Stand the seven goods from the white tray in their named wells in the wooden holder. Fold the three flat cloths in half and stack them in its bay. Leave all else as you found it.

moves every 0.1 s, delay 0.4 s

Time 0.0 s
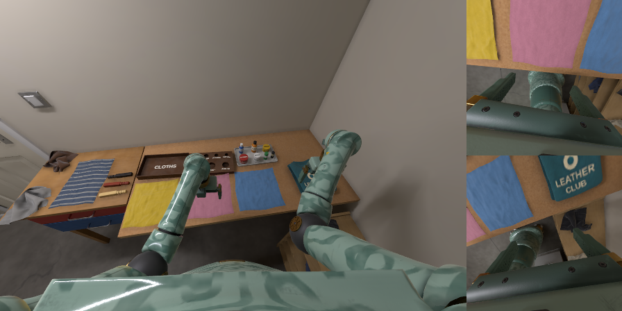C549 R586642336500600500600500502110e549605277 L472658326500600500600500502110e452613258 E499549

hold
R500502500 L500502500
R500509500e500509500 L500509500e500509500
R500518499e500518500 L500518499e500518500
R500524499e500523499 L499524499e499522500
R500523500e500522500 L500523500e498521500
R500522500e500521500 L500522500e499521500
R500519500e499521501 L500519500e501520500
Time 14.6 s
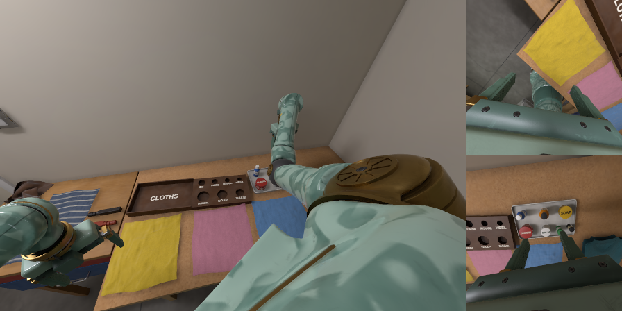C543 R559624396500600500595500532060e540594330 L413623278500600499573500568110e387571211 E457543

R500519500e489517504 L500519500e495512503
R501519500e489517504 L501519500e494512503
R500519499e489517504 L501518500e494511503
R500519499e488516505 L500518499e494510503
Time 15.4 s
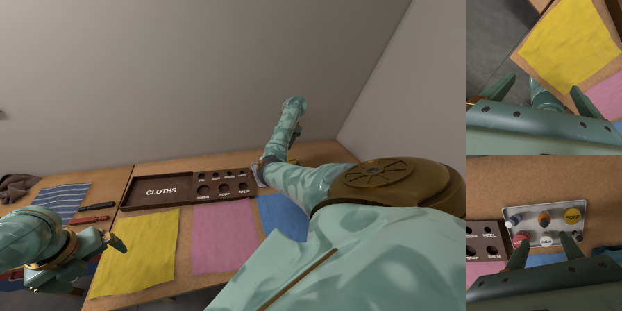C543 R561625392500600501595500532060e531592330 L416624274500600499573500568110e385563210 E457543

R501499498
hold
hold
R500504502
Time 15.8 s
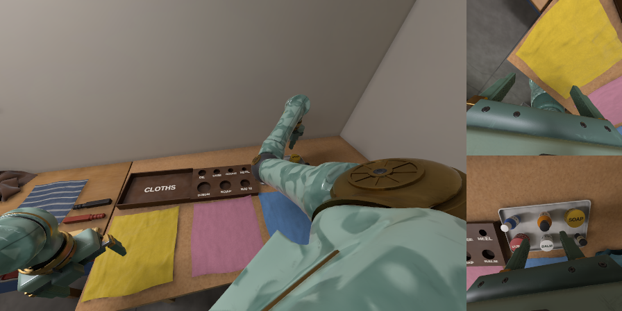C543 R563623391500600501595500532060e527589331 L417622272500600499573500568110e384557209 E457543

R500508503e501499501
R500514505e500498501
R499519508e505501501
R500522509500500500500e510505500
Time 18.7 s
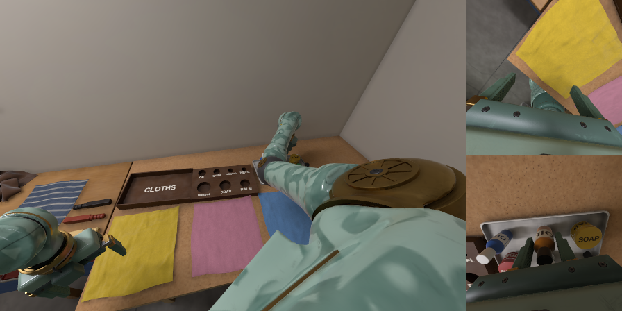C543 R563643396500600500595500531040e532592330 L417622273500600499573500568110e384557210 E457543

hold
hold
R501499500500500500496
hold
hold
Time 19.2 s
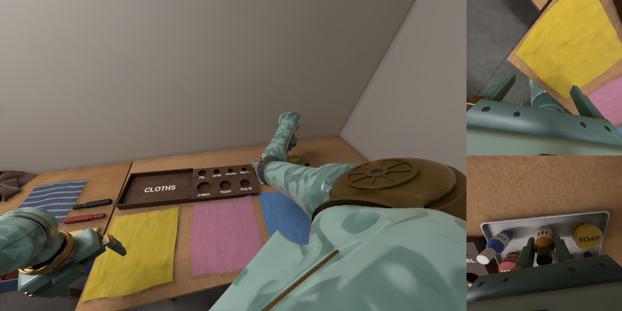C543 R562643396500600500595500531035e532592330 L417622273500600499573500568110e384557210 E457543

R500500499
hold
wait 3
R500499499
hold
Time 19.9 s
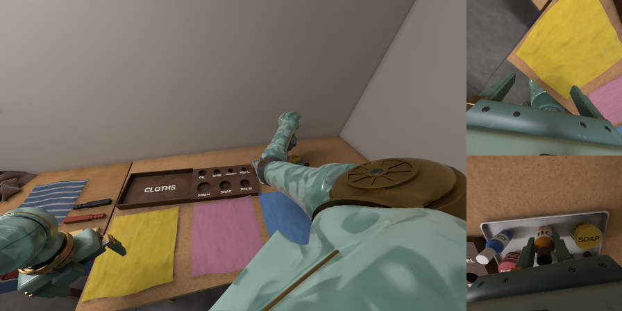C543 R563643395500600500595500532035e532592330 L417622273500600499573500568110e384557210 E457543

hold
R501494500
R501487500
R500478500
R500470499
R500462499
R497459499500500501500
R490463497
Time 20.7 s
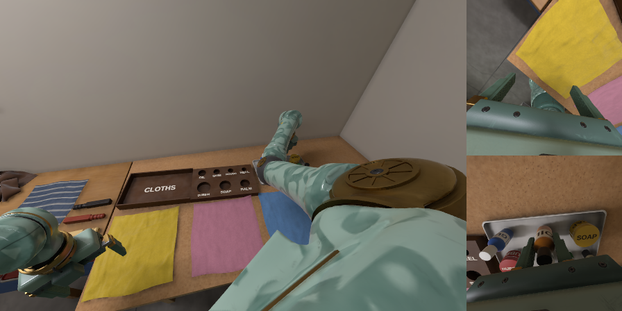C543 R563639395500600500595500531035e531591331 L417622273500600499573500568110e384557210 E457543

R481471495500500500500e473482503
R468483492e466487495
R459492490
R455497490
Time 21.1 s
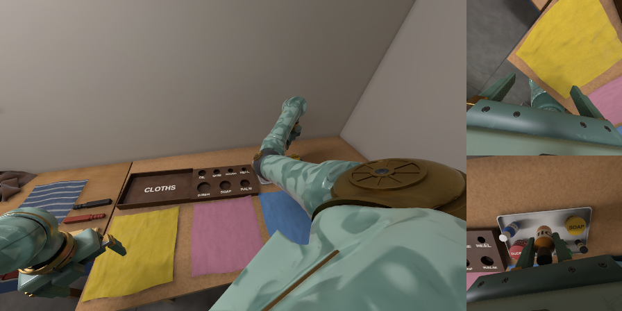C543 R562625395500600500595500532035e528586333 L417622273500600499573500568110e384557210 E457543

R453499489
R453500489e467494481
R453499489e468493481
R453499489e475497480
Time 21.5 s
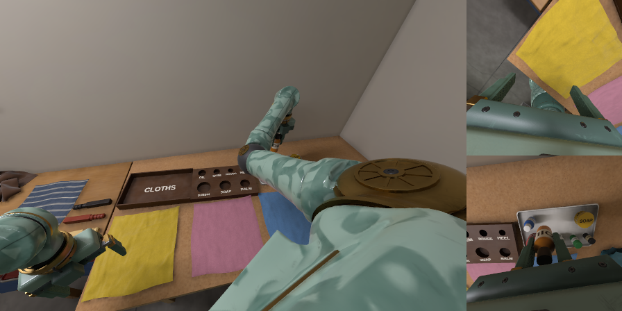C543 R549616392500600501595500531035e515581331 L417622273500600499573500568110e384557210 E457543

R453499489
R453499489
R454500489
R453499489
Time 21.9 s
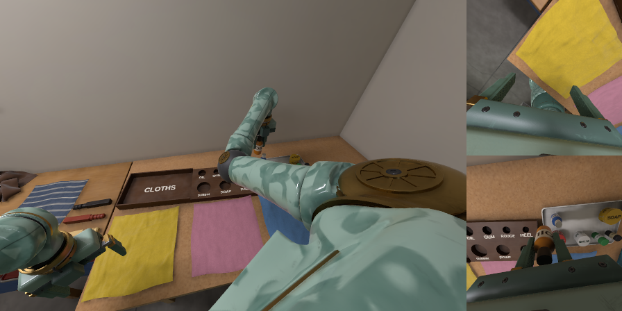C543 R528616388500600500595500532035e501580323 L417622273500600499573500568110e384557210 E457543

R453499489
R454501490
R455504490e496505489
R457509490
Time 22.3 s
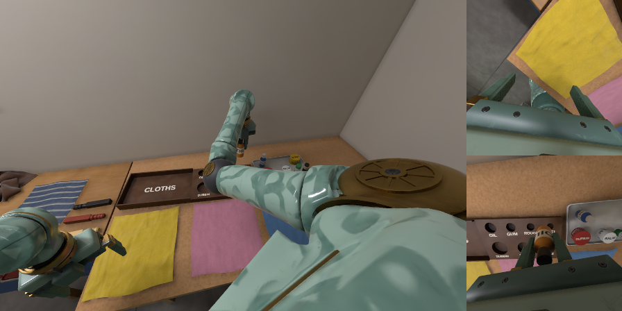C543 R508616383500600500595500531035e493580315 L417622273500600499573500568110e384557210 E457543

R460514491
R466517493
R472517495501500501500
R478515496e503506499
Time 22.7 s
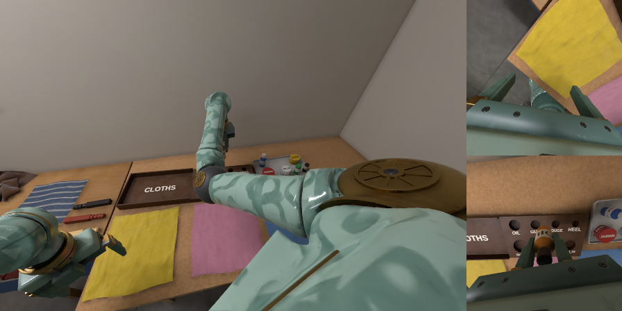C543 R487617378500600500595500531035e490581309 L417622273500600499573500568110e384557210 E457543

R482513496e506507501
R488509498
R493505499
R497502499
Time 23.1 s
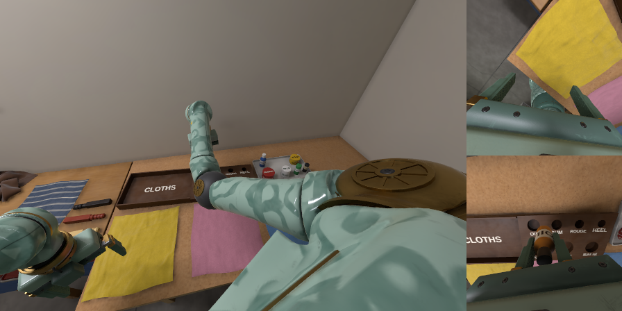C543 R471624375500600500595500531035e490583307 L417622273500600499573500568110e384557210 E457543

hold
hold
R501503500
R501507500
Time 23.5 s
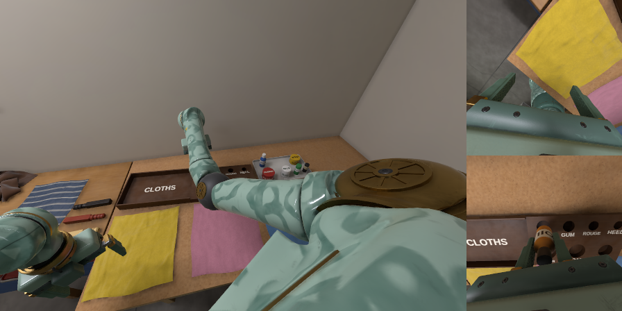C543 R465629374500600500595500531035e491584307 L417622272500600499573500568110e384557209 E457543

R500510500500499500500
R500510500
R500509500
R501507500
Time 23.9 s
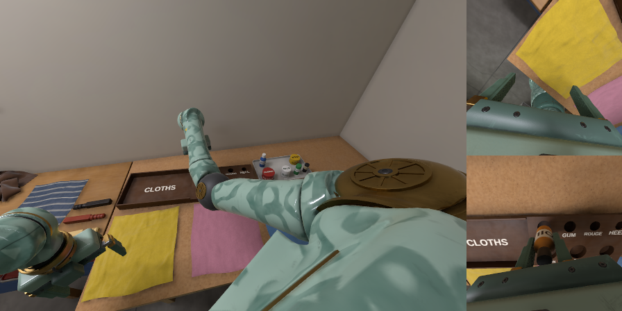C543 R465630374500600500595500531035e491584307 L417622273500600499573500568110e384557210 E457543

R500504500
R500502500
hold
hold
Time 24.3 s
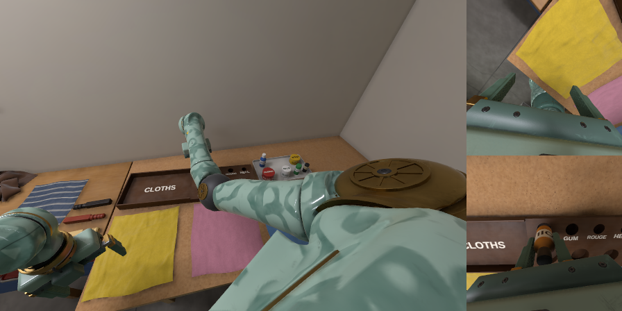C543 R465634374500600500595500532035e492585307 L417622272500600499573500568110e384557210 E457543

hold
R500502499
R500505499
R500506499
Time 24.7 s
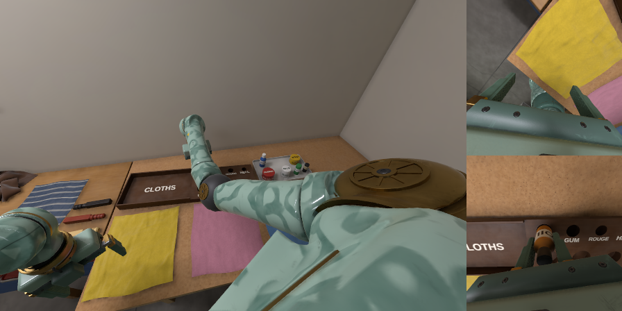C543 R465636374500600500595500532035e492586307 L417622273500600499573500568110e384557210 E457543

R500507500
R501507500
R501507500
R500506500
R500505499
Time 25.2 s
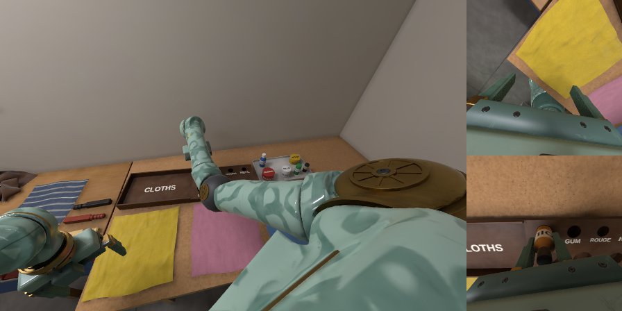C543 R465638374500600500595500532035e493586307 L417622273500600499573500568110e384557210 E457543

R501504499
hold
R500500500
hold
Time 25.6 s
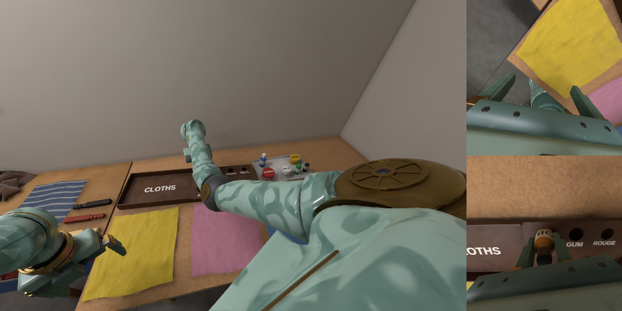C543 R465641374500600500595500532035e493587307 L417622273500600499573500568110e384557210 E457543

hold
R501500500500500500519
hold
hold
hold
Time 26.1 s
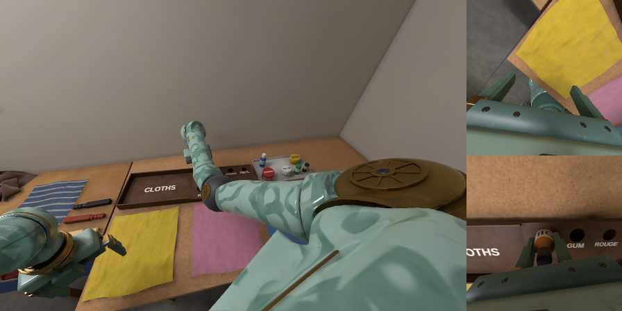C543 R465642374500600500595500532035e494587308 L417622273500600499573500568110e384557210 E457543

hold
hold
R500495499
R500488499
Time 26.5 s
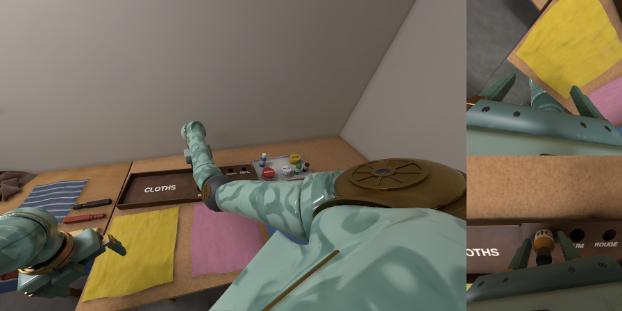C543 R465642374500600500595500532054e494587308 L417622273500600499573500568110e384557210 E457543

R500479500
R500472500
R502466500
R507464501
R521474504e502500503
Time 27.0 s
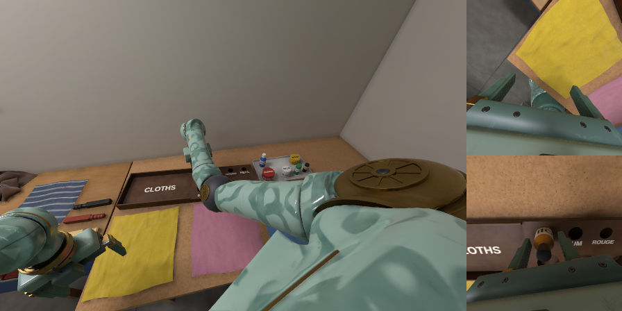C543 R465639374500600500595500532054e493587307 L417622273500600499573500568110e384557210 E457543

R534486507500501499500
R542495510
R546499510
R547501510
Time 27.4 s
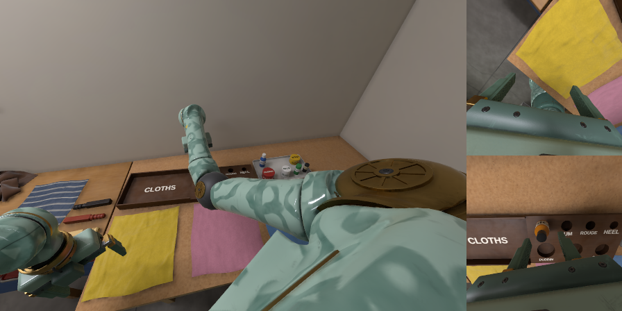C543 R467625375499600500595500532054e491584307 L417622273501600499573500568110e384557210 E457543

R547501510
R547500511
R547500511
R547500510
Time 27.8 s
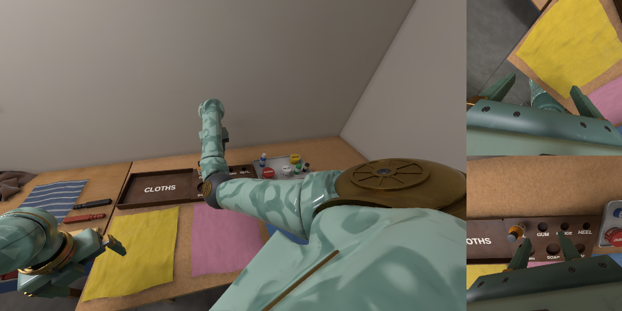C543 R486622379500600501595500531054e494586309 L417622272501600499573500568110e384557210 E457543

R547500510e510495514
R546500510e510493516
R546500510
R546501510
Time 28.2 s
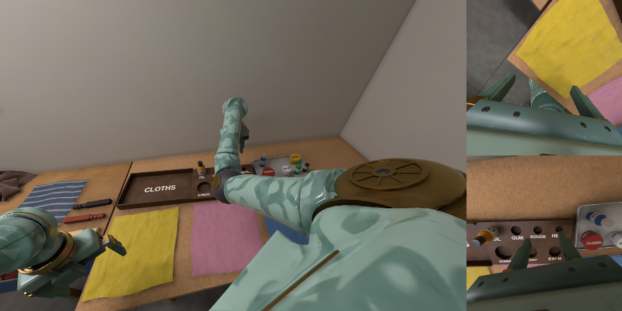C543 R506623384500600501595500532054e499588314 L417622272501600499573500568110e384557209 E457543

R543502510
R533508508
R522516505
R511523503
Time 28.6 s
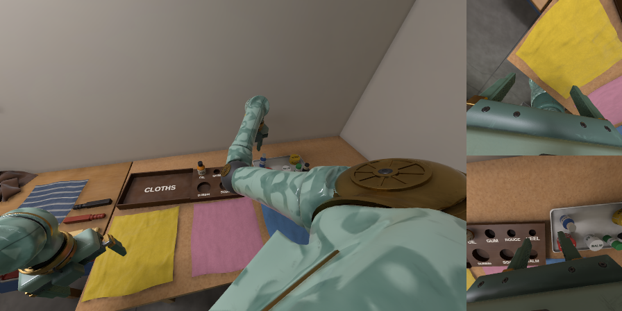C543 R529623389500600501595500531054e507587322 L417622273501600499573500568110e384557210 E457543

R504526501500500500500
R501525500
R500522500
R500518499
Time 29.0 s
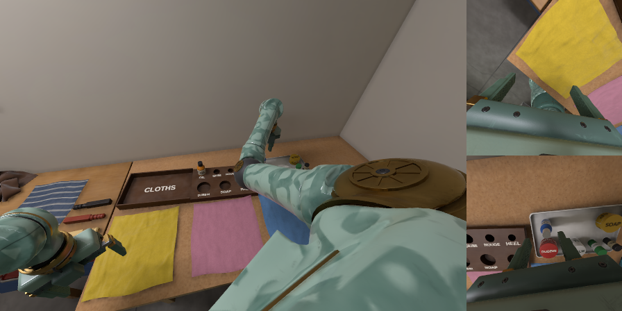C543 R540628392500600500595500531054e514589325 L417622273500600499573500568110e384557210 E457543

R500514499
R500510500
R500506500
R500502500
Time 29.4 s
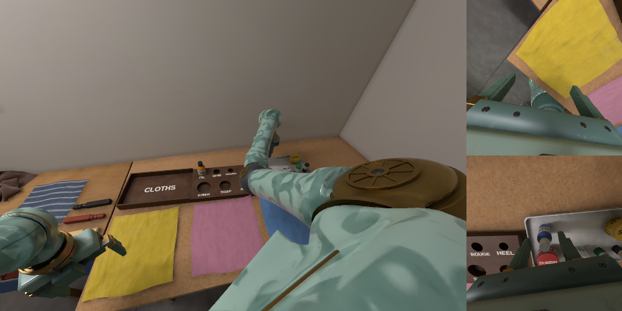C543 R540639392500600500595500532054e518593323 L417622273500600499573500568110e384557210 E457543

hold
hold
R501500499500500500496
hold
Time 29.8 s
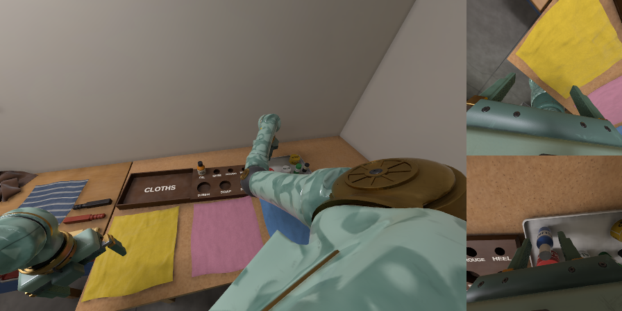C543 R540643392500600500595500531054e519595322 L417622273500600499573500568110e384557210 E457543

R500499500500500500496
R500499500
R500499500500500500496
hold
R500500500500500500496
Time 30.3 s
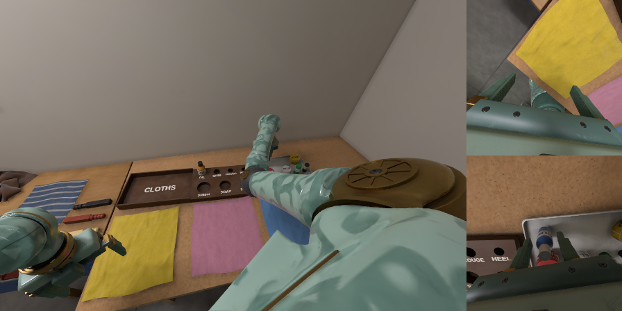C543 R540643391500600500595500531050e519595322 L417622273500600499573500568110e384557210 E457543

hold
R501499499500500500496
hold
R500500500500500500496
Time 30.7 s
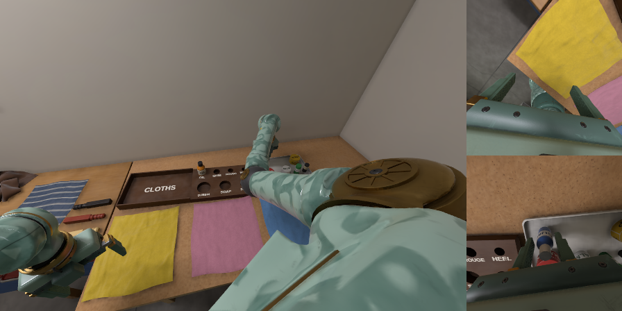C543 R540643392500600500595500531042e519595322 L417622273500600499573500568110e384557210 E457543

R500500500
R500500500500500500496
hold
hold
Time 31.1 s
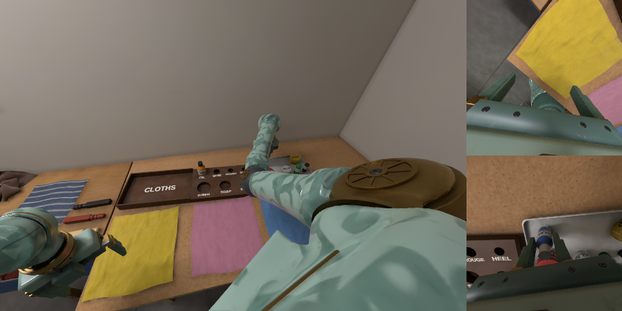C543 R540643392500600500595500531034e519595322 L417622273500600499573500568110e384557210 E457543

hold
R500495499500500500506
R500488499
R500479500
R498473499
R489474496
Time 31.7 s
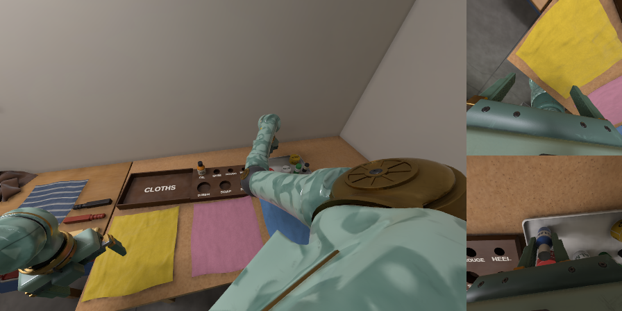C543 R540643392500600500595500531029e519595323 L417622273500600499573500568110e384557210 E457543

R478479493
R466488490
R457496488
R454499487
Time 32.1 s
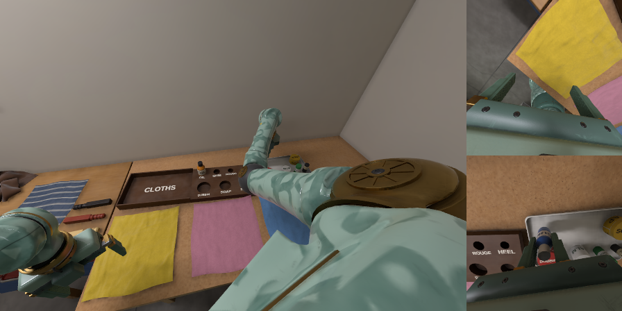C543 R540635392500600500595500532029e517592324 L417622273500600499573500568110e384557210 E457543

R454499487
R454499487
R454499487
R455500487
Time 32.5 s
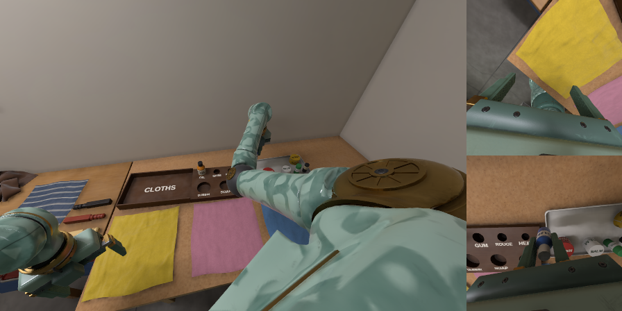C543 R526630388501600500595499532029e508590319 L417622273500600499573500568110e384557210 E457543

R458500488
R462499489
R467499491501500501500
R474502493
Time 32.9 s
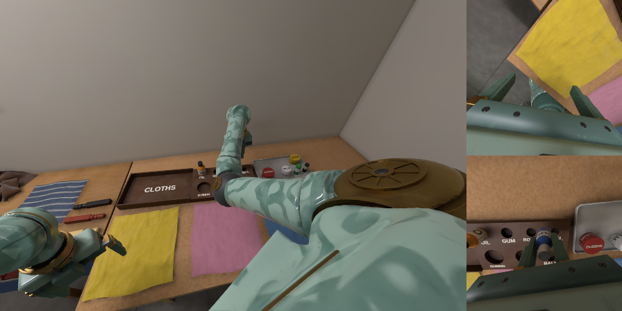C543 R505629382501600500595499531029e499589311 L417622273500600499573500568110e384557210 E457543

R480505494
R489508497
R496511498
R500510499
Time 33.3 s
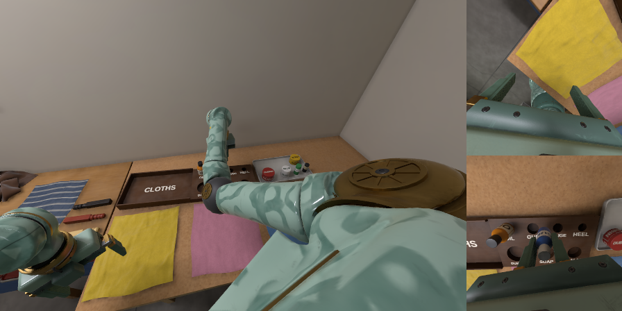C543 R488629377500600500595499531029e494588306 L417622273500600499573500568110e384557210 E457543

R501507500
hold
hold
hold
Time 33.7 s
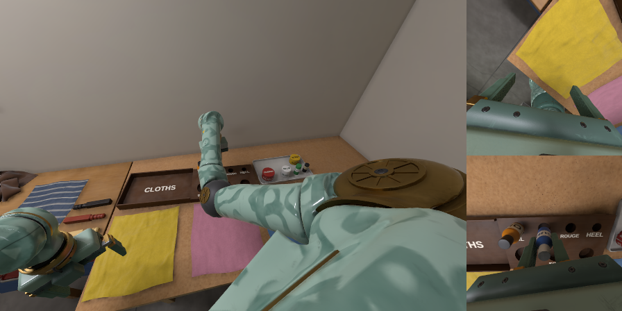C543 R482633376500600500595500532029e493589305 L417622273500600499573500568110e384557210 E457543

R500501500
R500503501
R500503501
R500502501
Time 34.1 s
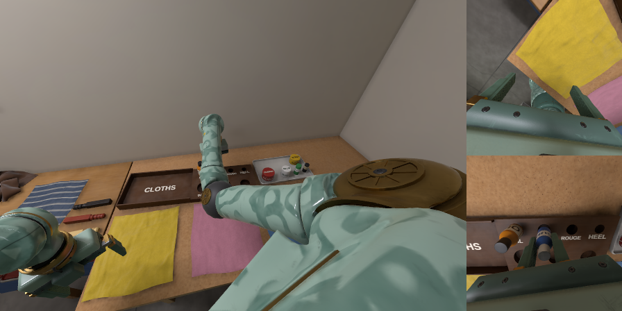C543 R482635376500600501595500531029e494589305 L417622273500600499573500568110e384557210 E457543

R501501500
R501501500
R500500500
hold
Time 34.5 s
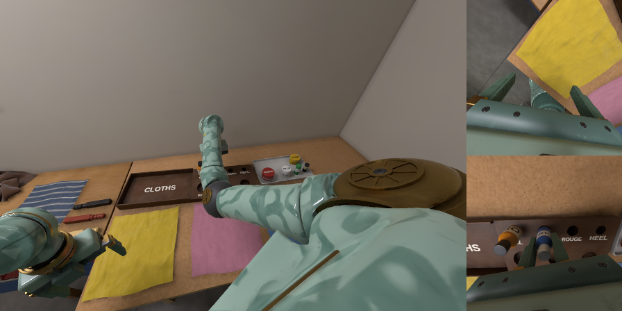C543 R482637376500600500595500531029e494590305 L417622273500600499573500568110e384557210 E457543

hold
hold
R500502499
R500504499
R500506500
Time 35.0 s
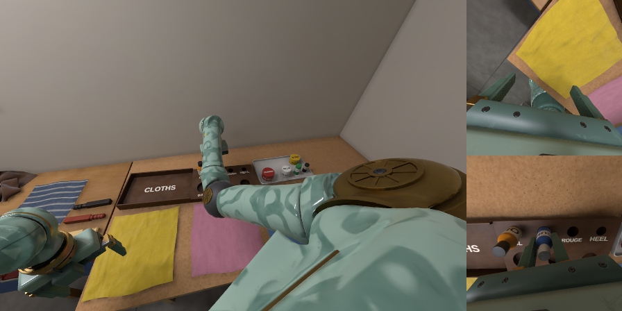C543 R482637376500600500595500531029e494590305 L417622273500600499573500568110e384557210 E457543

R500506500
R500507500
R501507500
R501506500
R500504499
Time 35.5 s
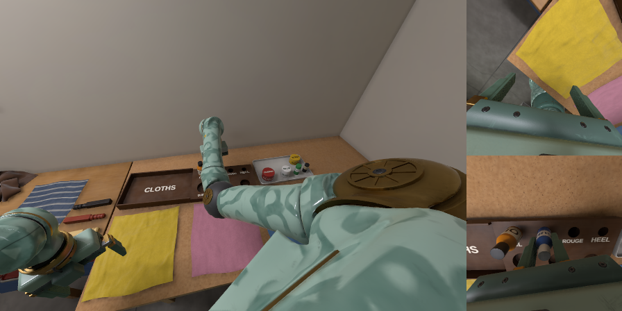C543 R482639376500600500595500531029e495590305 L417622273500600499573500568110e384557210 E457543

R500502499
R500501499
R500501500
hold
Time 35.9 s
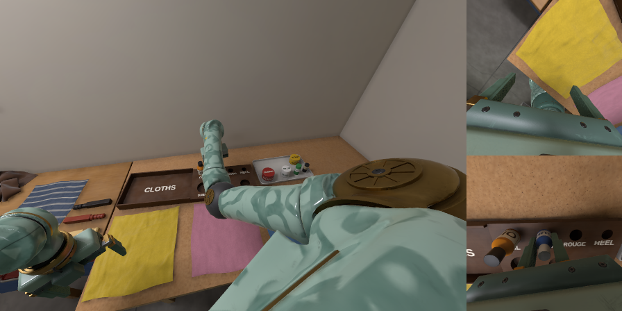C543 R482642376500600500595500531029e496591305 L417622273500600499573500568110e384557210 E457543

hold
R500501500500499500510
hold
hold
hold
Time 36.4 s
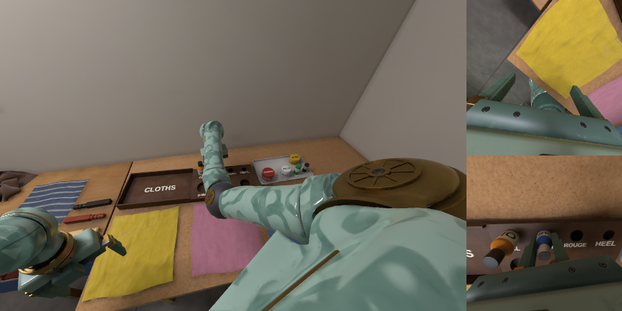C543 R482643376500600500595500531029e496591305 L417622273500600499573500568110e384557210 E457543

R501499499
hold
hold
R500494500e501501501
R500487500
